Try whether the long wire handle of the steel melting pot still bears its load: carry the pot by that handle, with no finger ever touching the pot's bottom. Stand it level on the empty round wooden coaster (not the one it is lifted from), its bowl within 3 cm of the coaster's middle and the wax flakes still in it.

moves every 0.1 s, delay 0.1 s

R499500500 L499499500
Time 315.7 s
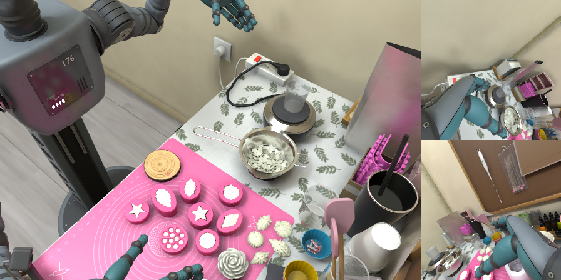C552 R483633292560534573580472447096t515488623i521606624m504606625r487607622l472604602e390660304 L516618432534539415420465452096t515512623i521394624m504394625r487393622l472396602e453649481

R501499508496498499500t500506501i500494501m500494500r500494500l500496502
R505497521491495498500t500511501i500489501m500488500r500488500l500491504
R510496533485493496500t500508501i500491501m500488500r500488500
R513495541479490495500t500506500i500495500m500495500r500495500
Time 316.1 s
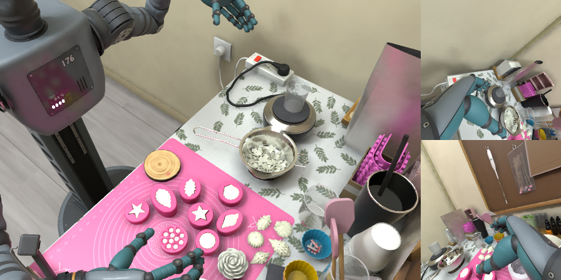C552 R485633298557539572582466453086t515496624i521597626m504598625r487598622l472598605e391660304 L516617432534539415420465452096t515512623i521394624m504394625r487393622l472396602e453649481

R514495546475488494500t500502500i500499500r500497500l500498502
R513496547473487494500t500510501i500495500m500499500
R513497546473486494500t500502500i500498500m500497500 L498500500
R512497543473486494500t500507500i500497500m500498500
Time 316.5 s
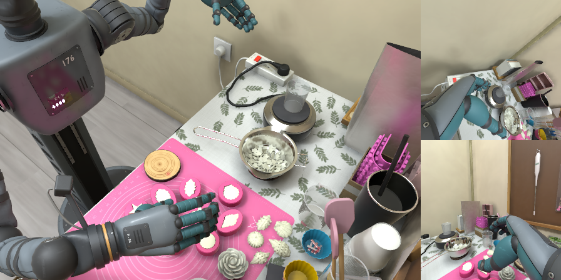C552 R491632318549561562584447486075t515503625i521592626m504594625r488593622l472595607e398659305 L516618432534539415420465452096t515512623i521394624m504394625r487393622l472396602e453649481

R511498542473487493500t500513500i500494501m500496500
R511499541473487493500t500498500i500501500m500499500
R510500539473487494500
R509500538473486494500i500504499m500501500
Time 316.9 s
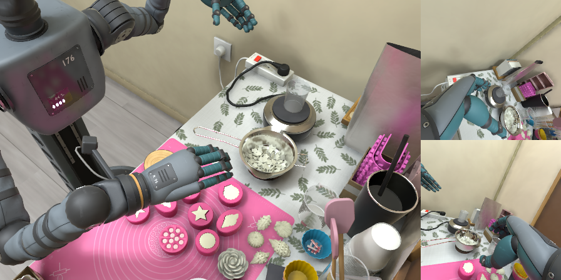C552 R497633336545579542577442527067t515508625i521590626m504591625r488593622l472594607e408654305 L516618432534539415420465452096t515512623i521394624m504394625r487393622l472396602e453649481

R509502537473486493500
R509503536473487493500
R508504535473487493500
R507506535473486494500e522473501
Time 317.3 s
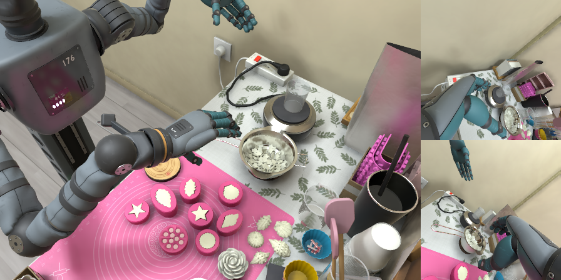C552 R502634351547587516562455564075t515502625i521592625m504592625r488593622l472594607e419647306 L516618432534539415420465452096t515512623i521394624m504394625r487393622l472396602e453649481

R507508534473487494500e519466497
R507510531473487493500e521472505
R506513530473486493500e522480513
R505516529474486494500
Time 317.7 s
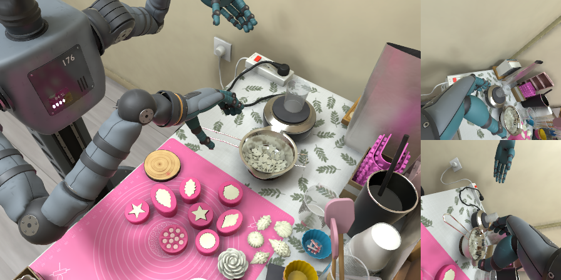C552 R506638365554583490542483589075t515502625i521592625m504592625r488593622l472594607e428634308 L516618432534539415420465452096t515512623i521394624m504394625r487393622l472396602e453649481

R505519525475488494500
R503523521478489495500
R501523515483491496500
R500521508490494497500
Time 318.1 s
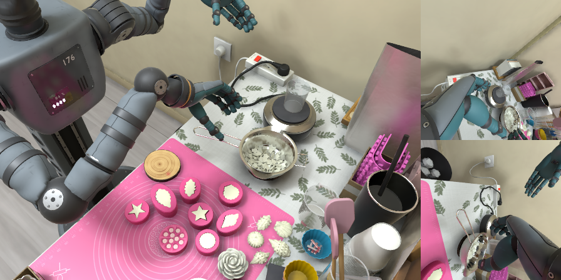C552 R508647375564572472525515596075t515502625i521592625m504592625r488593622l472594607e436629315 L516618432534539415420465452096t515512623i521394624m504394625r487393622l472396602e453649481

R499515503495497498500
hold
hold
hold
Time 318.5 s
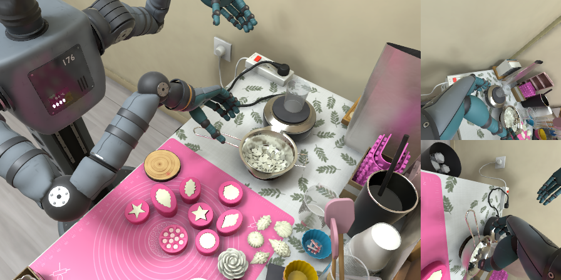C552 R509652376567568470522521595075t515502625i521592625m504592625r488593622l472594607e437631316 L516618432534539415420465452096t515512623i521394624m504394625r487393622l472396602e453649481

hold
hold
R498499499
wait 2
R499501500t500499500i500499500m500499500l501497501
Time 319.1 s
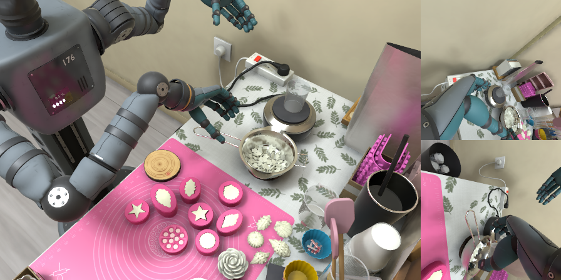C552 R509652376567568470522521595075t515502625i521592625m504592625r488593622l472594607e437631316 L516618432534539415420465452096t515512623i521394624m504394625r487393622l472396602e453649481

R499509500t500505500i500493500m500494500r500494500l501488502
R499518500500501500500t500510500i500488500m500488500r500488500l501483502
R499525500t500510500i500487500m500488500r500488500l500486501
R499528500t500510500i500488500m500488500r500488500l500490500
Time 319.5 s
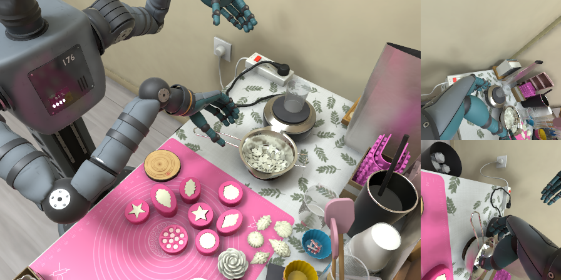C552 R509658376566568469523521595060t515508625i521584625m504584625r488585622l473580609e436633316 L516618432534539415420465452096t515512623i521394624m504394625r487393622l472396602e453649481

R499527499t500509500i500489500m500489500r500488500l500496500
R499522499t500509500i500495500m500495500r500495500l500497500
R499517500t500508500i500496500m500496500r500495500
R498513500t500506499i500496500m500497500
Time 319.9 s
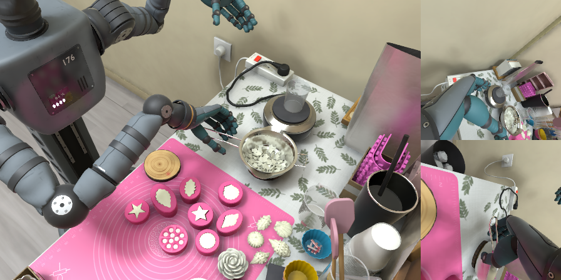C552 R509669376566568469523521595038t515519625i521572625m504573625r488574622l473574609e434639317 L516618432534539415420465452096t515512623i521394624m504394625r487393622l472396602e453649481

R498509500t500501500i500498500m500498500
R499507500t500505499i500498500m500498500
Rt500501500i500501500m500501500
Rm500501500
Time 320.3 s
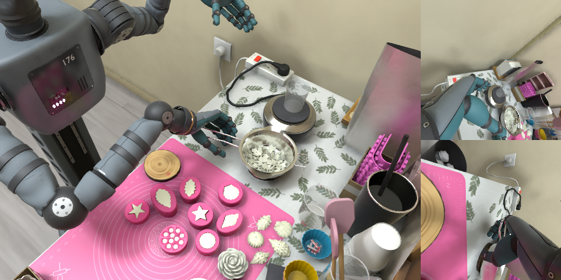C552 R509673376566568469523521595031t515524624i521569625m504570625r488571622l473573609e433642317 L516618432534539415420465452096t515512623i521394624m504394625r487393622l472396602e453649481

Rt500499500m500501500
Rt500499500
Rt500502500i500498500m500497500r500497500l500498500
Rt500504500i500495500m500495500r500495500l500496500
Rt500504500m500495500r500495500l500496500
Rt500504500i500495500m500495500r500495500l500495500
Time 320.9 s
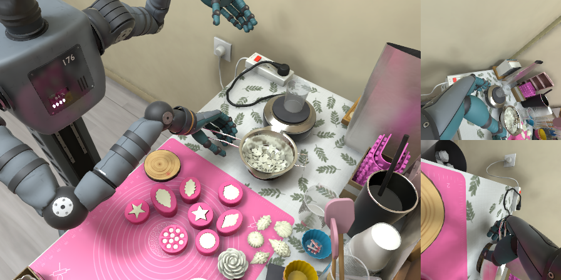C552 R509673376566568469523521595026t515526624i521567625m504567625r488568622l473570609e433642317 L516618432534539415420465452096t515512623i521394624m504394625r487393622l472396602e453649481

Rt500504500i500495500m500495500r500495500l500495500
Ri500495500m500495500r500495500l500495500
Rt500503500i500495500m500495500r500495500l500494500
Rt500503500i500495500m500495500r500495500l500494500
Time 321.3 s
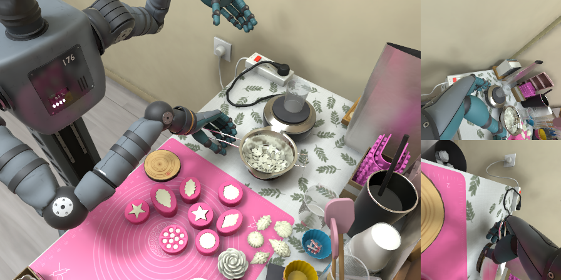C552 R509673376567568469523521595016t515531624i521561625m504561626r488562622l472565609e433642317 L516618432534539415420465452096t515512623i521394624m504394625r487393622l472396602e453649481

Rt500504500i500495500m500495500r500495500l500494500
Rt500504500i500495500m500494500r500494500l500494500
Rt500504500i500495500m500494500r500494500l500494500
Rt500504500i500494500m500494500r500495500l500495500
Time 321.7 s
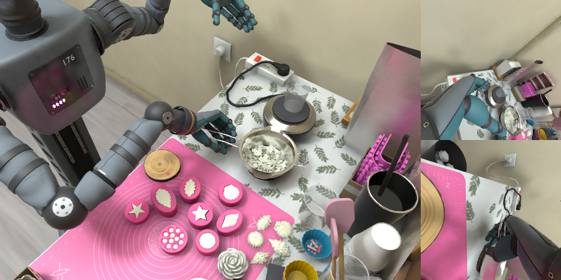C552 R509673376567568469523521595005t515535624i521555626m504555626r488555622l472557610e433642317 L516618432534539415420465452096t515512623i521394624m504394625r487393622l472396602e453649481

Rt499504500
Rt499504500
Rt500501499i500498499m500499499r500498500l501498499
Rt501509497i499494498m500497499r500496500
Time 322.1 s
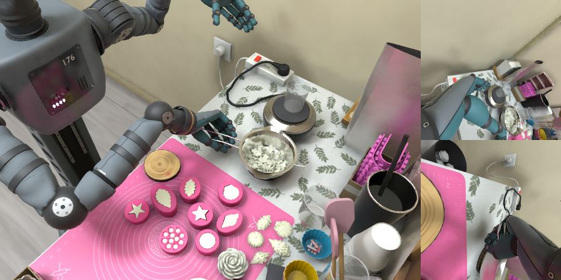C552 R509673376567568469523521595000t515539625i521551626m504550626r488551622l471554610e433642317 L516618432534539415420465452096t515512623i521394624m504394625r487393622l472396602e453649481

Rt502513495i499492497m500496498
hold
Rt502512496i500491497
Rm500497499
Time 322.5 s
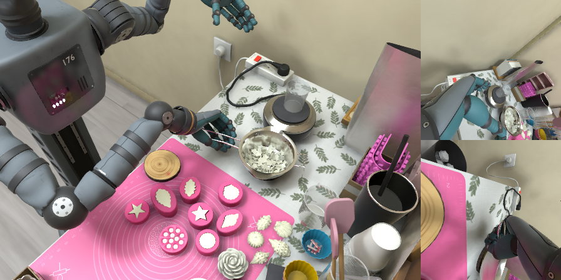C552 R509673376567568469523521595000t515541623i521550625m504548625r488547622l472553609e433642317 L516618432534539415420465452096t515512623i521394624m504394625r487393622l472396602e453649481

hold
R498498500t502512496
R499495500500500499500t502513495i498492496m501497498
R499491500501500498500t502514495
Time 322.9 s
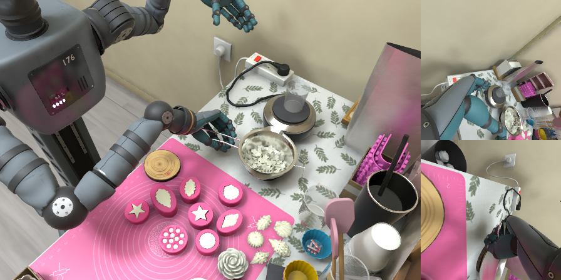C552 R509672376567568469523521595000t515541624i522548625m504547625r488547622l472553609e433642317 L516618432534539415420465452096t515512623i521394624m504394625r487393622l472396602e453649481

R499488500501500498500t502513496i498492497r500498499
R499485500501499497500i499493497m500499499r500502499
R500482501501499496500i499490496m500496499r500498499
R500483501501500496500t502515494i499488495m500495498r501497499
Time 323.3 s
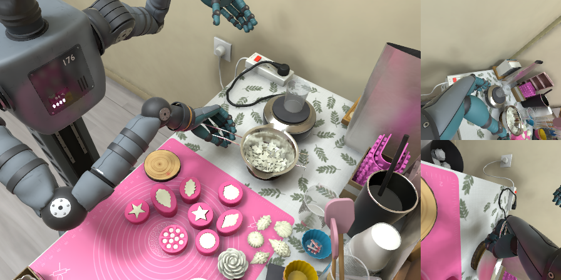C552 R509667376569566471523518596000t514542624i521549625m504548625r487549622l473552609e433641316 L516618432534539415420465452096t515512623i521394624m504394625r487393622l472396602e453649481

R499486500501500497500t503519492i499488495r501497499
R499489500501500497500t504522490i498487494m501495497r501496498
R499492500t504524489i497487494m501494497
Rt504526487i496487494m501493496
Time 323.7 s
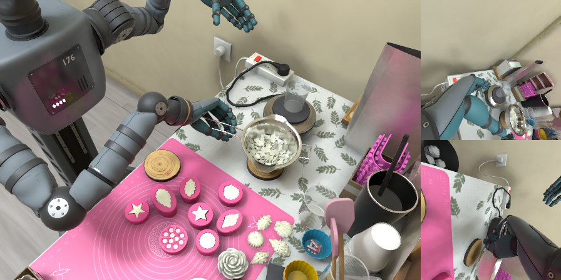C552 R510661376572564472523516596000t514542624i524546624m505547625r488547622l473552609e433639315 L516618432534539415420465452096t515512623i521394624m504394625r487393622l472396602e453649481

Rt504527486i496487493
R499499500500499499500t505528486i497485493m500492496
Rt505527486
Ri499481491
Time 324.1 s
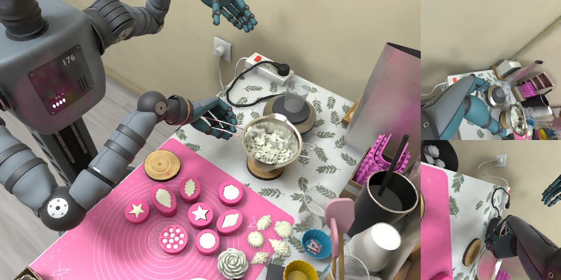C552 R510661376572564473523516596000t514543623i520549625m506548625r488547621l473552609e433639315 L516618432534539415420465452096t515512623i521394624m504394625r487393622l472396602e453649481

hold
hold
hold
hold
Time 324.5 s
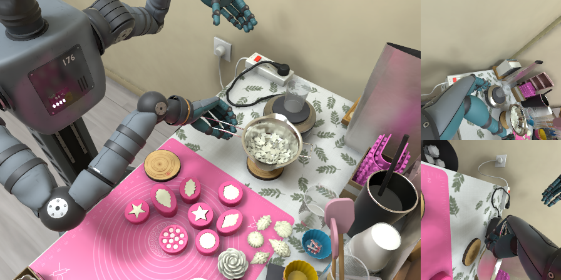C552 R510661376572564473523516596000t514543623i520549625m505547626r488547621l473552609e433639315 L516618432534539415420465452096t515512623i521394624m504394625r487393622l472396602e453649481

hold
R489497497500498499500
R478495494500495499500
R469493490499492499500
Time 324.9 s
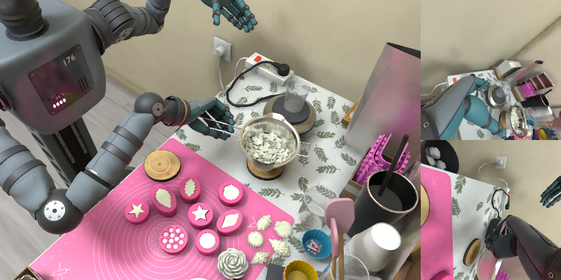C552 R507660375573564474520516597000t514543623i520549625m505547626r488547621l473552609e432639314 L516618432534539415420465452096t515512623i521394624m504394625r487393622l472396602e453649481

R462493486498488499500
R459495483497485499500
R459497481497483499500
R462498480497482499500
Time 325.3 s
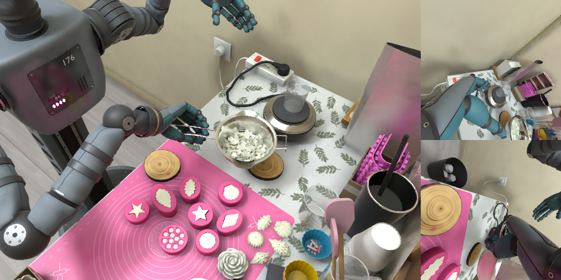C552 R491658369577562487502518598000t514543623i520549625m505547626r488547621l473552609e421637302 L515618432534539414420465452096t515512623i521394624m504394625r487393622l472396602e453649481

R465499480497482498500
R467499480497482498500
R468499480497482499500
R470499480498482499500
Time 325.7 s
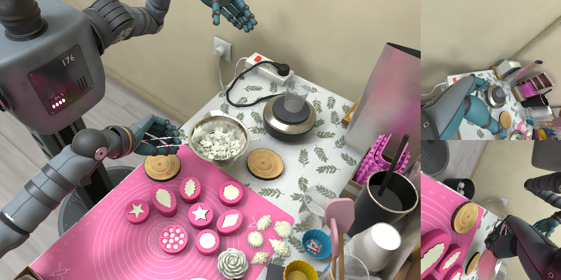C552 R476658361579561506476523594000t514544623i520549625m505547626r488547621l473552609e403632291 L515618432534539414420465452096t515512623i521394624m504394625r487393622l472396602e453649481

R471500480499481499500
R471501480500481499500
R471501480501481500500
R469504481500482500500
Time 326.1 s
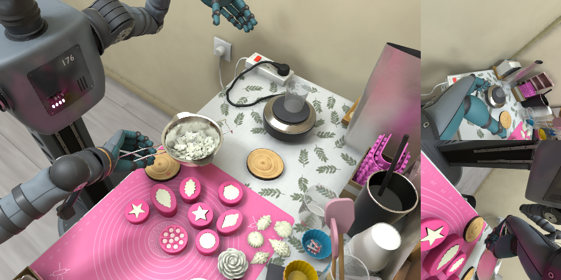C552 R463658353575560527451525583000t514544623i520549625m505547626r488547621l473552609e388630287 L516618432534539414420465452096t515512623i521394624m504394625r487393622l472396602e453649481

R467508483500483500500
R471513487501487500500
R478516492501492500500
R487518496500496500500
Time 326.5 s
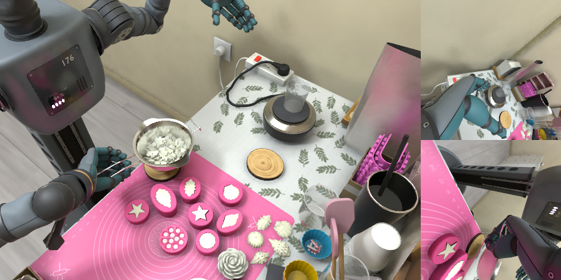C552 R450662347567560543434524571000t514544623i520549625m505547626r488547621l473552609e377630287 L515618432534539415420465452096t515512623i521394624m504394625r487393622l472396602e453649481

R494516498500498500500
R498513499
R499509500
R499507500
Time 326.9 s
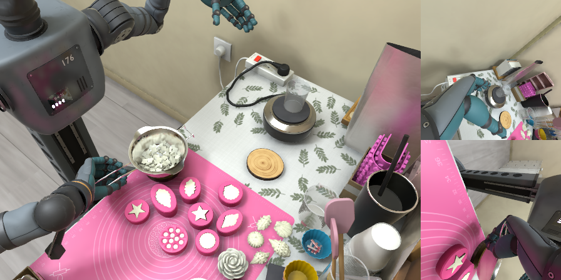C552 R448669347566561544431524569000t514544623i520549625m505547626r488547621l473552609e374632288 L516618432534539415420465452096t515512623i521394624m504394625r487393622l472396602e453649481

R499505500
R498503500499500501500
R498501500498500502500
R498500500498500502500
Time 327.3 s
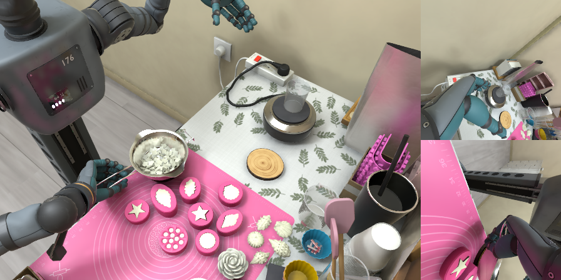C552 R448671347565562544431524569000t514544623i520549625m505547626r488547621l473552609e374633288 L515618432534539415420465452096t515512623i521394624m504394625r487393622l472396602e453649481

R498500500498500503500
hold
R499500499
hold
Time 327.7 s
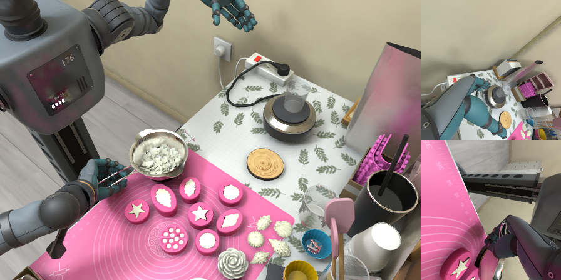C552 R447671346563565542430523568000t514544623i520549625m505547626r488546621l472552609e376633288 L516618432534539415420465452096t515512623i521394624m504394625r487393622l472396602e453649481

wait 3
R499500500
hold
hold
R499501500499500500500t504520491i499488495m499496497r499503501l499504501
R498500500t501491503i501515504m499519504r496524506l496521503
Rt500461504i502541503m499546503r496548504l498542498
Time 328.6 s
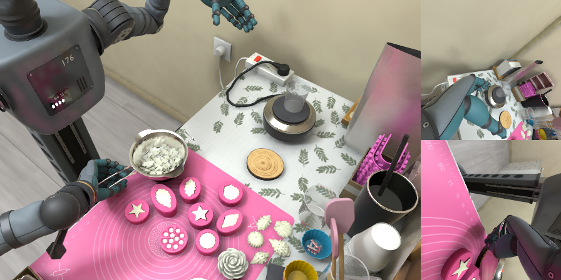C552 R447672346563566542430524568000t514544623i520549625m505548625r487548621l471554609e376633288 L515618432534539415420465452096t515512623i521394624m504394625r487393622l472396602e453649481

R498500499t499452502i502553499m500556499r498550501l501544493
R498500498t501453497i500541496m500540496r503537496
R497500499i499521495r504517496l503512495
R497499499r503508497l501505497
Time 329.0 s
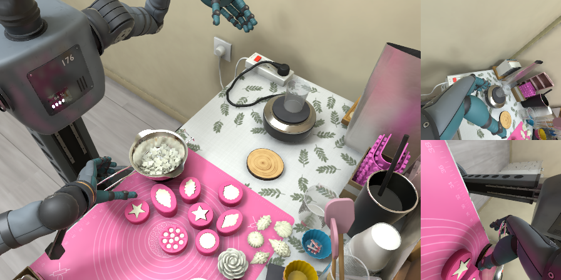C552 R447672346563566542430524568093t514495625i522602626m504604626r486602624l471601604e375632288 L515618432534539415420465452096t515512623i521394624m504394625r487393622l472396602e453649481

Rl501503498
R499497499t500499500
R499494498
R499490497
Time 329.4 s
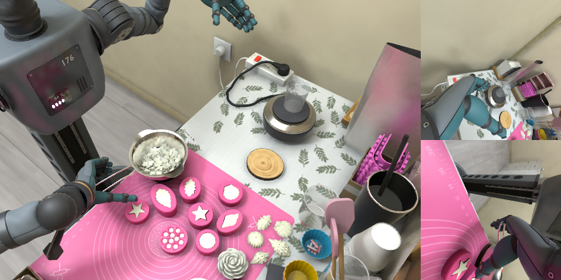C552 R446671345563566542430524568096t515487623i521603625m504606625r488607622l473602603e375632288 L515618432534539415420465452096t515512623i521394624m504394625r487393622l472396602e453649481

R498485496
R497478496
R496471495
R494466494e497484497
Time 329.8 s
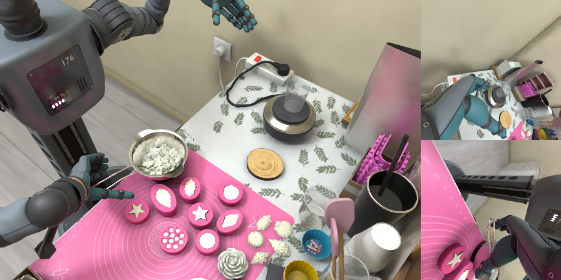C552 R446663344563566542430524568096t515488623i521603625m504606625r488607622l473602603e374629288 L515618432534539415420465452096t515512623i521394624m504394625r487393622l472396602e453649481

R491463494e495482497
R489463493e492484498
R488466492
R490475492
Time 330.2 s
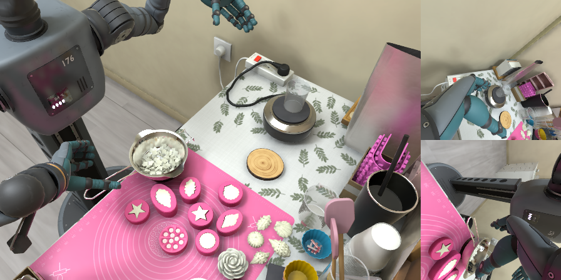C552 R442647341563566541430524568096t515488623i521603625m504606625r488607622l473602603e372622286 L515618432534539415420465452096t515512623i521394624m504394625r487393622l472396602e453649481

R493484494
R496492497
hold
hold
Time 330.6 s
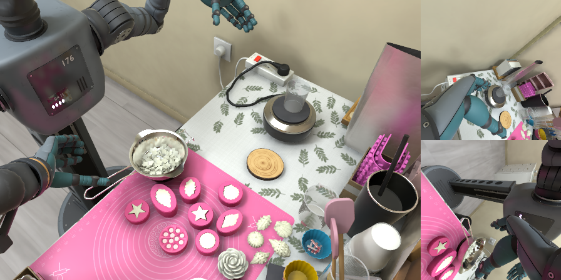C552 R440641338563566542430524568096t515488623i521603625m504606625r488607622l473602603e369619287 L515618432534539415420465452096t515512623i521394624m504394625r487393622l472396602e453649481

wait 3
R499499501
hold
hold
R499500500
hold
hold
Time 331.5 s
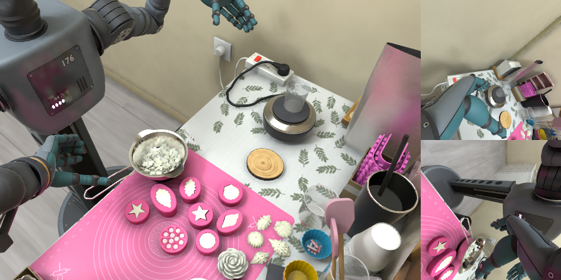C552 R440640339563566542430524568096t515488623i521603625m504606625r488607622l473602603e370619286 L515618432534539415420465452096t515512623i521394624m504394625r487393622l472396602e453649481

hold
hold
hold
hold
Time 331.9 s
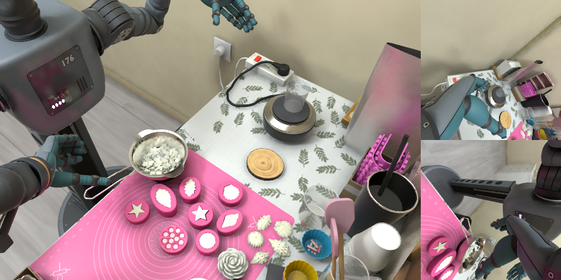C552 R440641339563566542430524568096t515488623i521603625m504606625r488607622l473602603e370619286 L515618432534539415420465452096t515512623i521394624m504394625r487393622l472396602e453649481

done
